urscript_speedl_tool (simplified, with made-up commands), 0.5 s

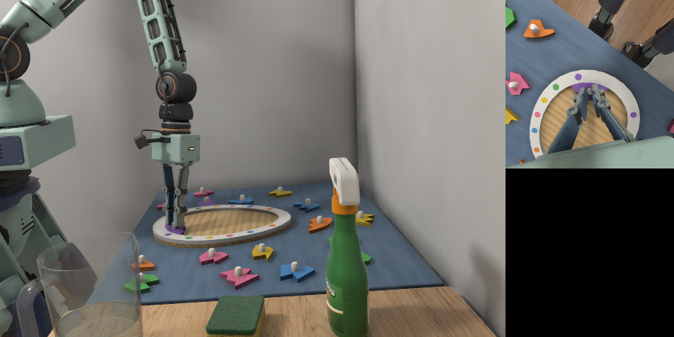R -192 329 1068, -9 99 -11, -77 0 64, 12. Base. Camera 373, -1 21 98, 100 6 0

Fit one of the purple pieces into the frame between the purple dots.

speedl(in_tool([0.001, 0.000, 0.004, 0.00, 0.00, 0.00]), a=5)
rq_move(209)
set_base([0.000, 0.000, 0.000])
